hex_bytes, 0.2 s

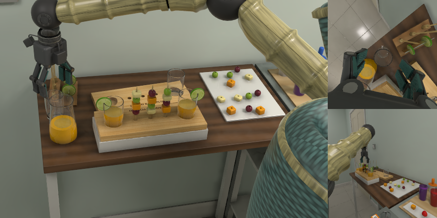R -270 828 1212, 0 100 0, 64 0 77, 84. Base. Camera 955, 4 59 80, 100 -7 0

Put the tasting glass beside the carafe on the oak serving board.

811801885800800800409800800800
